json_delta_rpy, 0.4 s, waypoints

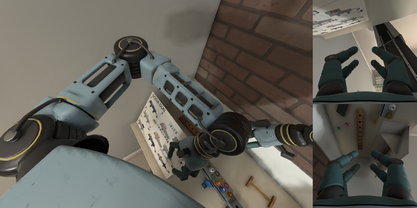R 444 -169 1174, 16 43 -89, -93 36 0, 26, tips 18 -21 131, 19 21 131, -19 21 131, -19 -20 131. L 217 9 1198, -24 24 -94, -72 -69 0, 30, tips 18 23 131, 19 -23 131, -19 -23 131, -19 23 131. Base. Camera 122 34 1616, 52 31 -80, 50 -86 0

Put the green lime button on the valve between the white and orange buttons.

{"right": {"position": {"x": -3.8, "y": 1.3, "z": 2.0}, "rotation": {"roll": 0.2, "pitch": 0.2, "yaw": 0.2}, "thumb": {"thumb_x": 0.0, "thumb_y": -0.1, "thumb_z": 0.0}, "index": {"index_x": 0.0, "index_y": 0.4, "index_z": -0.5}, "middle": {"middle_x": 0.0, "middle_y": -0.2, "middle_z": -0.1}, "ring": {"ring_x": 0.0, "ring_y": 0.1, "ring_z": -0.1}}, "left": {"position": {"x": -4.0, "y": 1.4, "z": 0.9}, "rotation": {"roll": 0.1, "pitch": -0.3, "yaw": 0.4}, "thumb": {"thumb_x": 0.0, "thumb_y": -0.1, "thumb_z": 0.0}, "index": {"index_x": 0.0, "index_y": -0.1, "index_z": -0.1}, "middle": {"middle_x": 0.0, "middle_y": 0.8, "middle_z": -0.8}, "ring": {"ring_x": 0.0, "ring_y": -1.0, "ring_z": -0.9}}, "base": {"forward": 44.0, "left": -1.9, "turn_left": 4.7}}
